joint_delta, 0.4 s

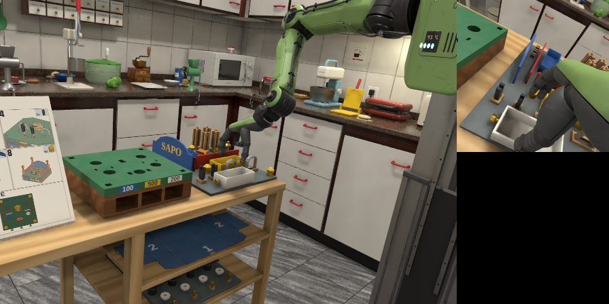R joints -64 88 122 -65 155, 279 -474 907, 20 3 -98, 32 -95 4, 72, tips 15 3 125, 24 90 125, 6 90 125, -10 41 66. Torso joints 809. Base. Camera 810 450 1225, -47 -84 -28, -88 45 12

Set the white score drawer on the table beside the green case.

R614329470506295501t500500500i500500500m500500500r500500500 B500500500
